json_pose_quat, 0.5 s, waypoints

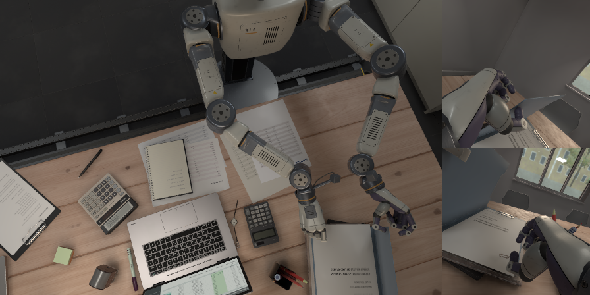R 834 55 834, 47 31 -83, 88 -20 43, 9, tips 18 30 106, 18 64 108, 7 43 74, -9 40 66, -21 39 59. L 879 208 978, 92 -31 -25, -38 -89 -26, 19, tips 17 -23 106, 17 -70 107, 6 -43 74, -10 -40 66, -21 -39 59. Camera 760 -285 1905, -26 6 -96, 21 98 0
{"right": {"position": [0.834, 0.055, 0.834], "rotation": [0.040, 0.719, 0.630, 0.292], "gripper": 0.009, "thumb": [0.018, 0.030, 0.106], "index": [0.018, 0.064, 0.108], "middle": [0.007, 0.043, 0.074], "ring": [-0.009, 0.040, 0.066], "little": [-0.021, 0.039, 0.059]}, "left": {"position": [0.879, 0.208, 0.978], "rotation": [0.019, 0.756, -0.234, 0.611], "gripper": 0.019, "thumb": [0.017, -0.023, 0.106], "index": [0.017, -0.070, 0.107], "middle": [0.006, -0.043, 0.074], "ring": [-0.010, -0.040, 0.066], "little": [-0.021, -0.039, 0.059]}}

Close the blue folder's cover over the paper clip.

{"right": {"position": [0.756, -0.024, 0.862], "rotation": [0.015, 0.707, 0.657, 0.263], "index": [0.018, 0.064, 0.107], "middle": [0.006, 0.044, 0.074], "ring": [-0.009, 0.039, 0.066]}, "left": {"position": [0.873, 0.199, 0.974], "rotation": [0.003, 0.756, -0.236, 0.610], "index": [0.017, -0.069, 0.107], "middle": [0.006, -0.044, 0.074], "ring": [-0.011, -0.040, 0.066]}}
